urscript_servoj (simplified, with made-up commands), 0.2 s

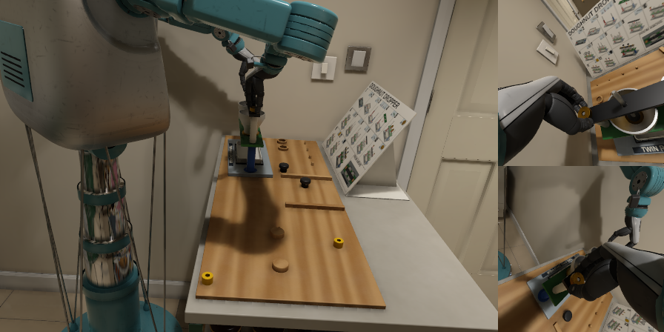R joints 68 64 -83 117 85 -46 -18, 389 -195 226, 0 -1 -100, 41 91 -1, 21, tips 14 27 124, 21 64 126, 4 63 125. L joints 80 11 -94 73 53 -55 51, 562 -18 227, -1 0 -100, -92 39 1, 22, tips 15 -26 124, 21 -63 125, 4 -63 125. Torso joints 489. Base. Camera -442 -932 532, 68 61 -41, 69 -72 7
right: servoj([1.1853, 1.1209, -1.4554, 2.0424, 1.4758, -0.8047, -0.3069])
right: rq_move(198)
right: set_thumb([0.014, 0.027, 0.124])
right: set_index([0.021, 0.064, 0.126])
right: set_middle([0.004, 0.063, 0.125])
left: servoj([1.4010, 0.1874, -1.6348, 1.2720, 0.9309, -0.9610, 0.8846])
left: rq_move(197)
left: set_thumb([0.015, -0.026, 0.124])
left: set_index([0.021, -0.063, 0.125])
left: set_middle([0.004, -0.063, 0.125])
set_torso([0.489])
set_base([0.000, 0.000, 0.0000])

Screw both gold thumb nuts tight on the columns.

right: servoj([1.1546, 1.1479, -1.4551, 2.1644, 1.1136, -0.8074, 0.2246])
right: rq_move(236)
right: set_thumb([0.016, 0.041, 0.120])
right: set_index([0.020, 0.053, 0.122])
right: set_middle([0.004, 0.059, 0.124])
left: servoj([1.4122, 0.2217, -1.6427, 1.1987, 1.2460, -0.7783, 0.3265])
left: rq_move(237)
left: set_thumb([0.016, -0.040, 0.120])
left: set_index([0.020, -0.056, 0.123])
left: set_middle([0.004, -0.057, 0.123])
set_base([0.000, 0.000, 0.0001])
